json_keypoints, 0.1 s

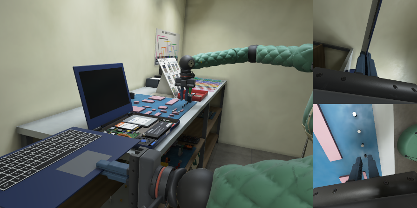R 736 -329 59, 0 0 -100, -100 -1 0, 15. L 654 613 89, 100 0 0, 0 0 100, 3. Base. Camera 392 999 343, 35 -91 -23, -93 -37 6
{"right": {"points": [735.8, -329.5, 179.1, 753.2, -329.0, 59.0, 717.9, -329.2, 59.1]}, "left": {"points": [533.6, 612.9, 89.7, 653.6, 613.0, 100.6, 653.6, 612.9, 78.0]}, "base": [0.0, 0.0, 0.000]}

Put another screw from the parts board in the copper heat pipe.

{"right": {"points": [736.4, -356.6, 179.0, 753.9, -356.6, 59.0, 718.5, -356.8, 59.0]}, "left": {"points": [533.9, 612.8, 88.8, 653.8, 612.9, 99.7, 654.0, 612.8, 79.7]}}
